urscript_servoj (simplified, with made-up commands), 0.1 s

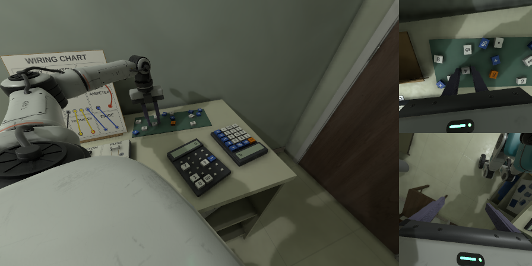R joints 12 128 16 99 -46 108 -162, 300 -410 325, 0 0 -100, 0 100 0, 128. L joints 72 93 -73 80 -89 89 56, 340 641 24, 0 0 -100, 94 -35 0, 34. Torso joints 257. Base. Head 49 40. Camera 126 64 436, 51 57 -64, 75 -66 0
right: servoj([0.2086, 2.2364, 0.2765, 1.7267, -0.8024, 1.8862, -2.8328])
right: rq_move(0)
left: servoj([1.2626, 1.6301, -1.2823, 1.3889, -1.5455, 1.5532, 0.9725])
left: rq_move(187)
set_torso([0.257])
set_base([0.000, 0.000, 0.0000])
set_head([0.8492, 0.6991])

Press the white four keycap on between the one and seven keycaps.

left: servoj([1.2629, 1.6304, -1.2818, 1.3899, -1.5458, 1.5532, 0.9735])
left: rq_move(254)
set_base([0.000, 0.000, -0.0003])
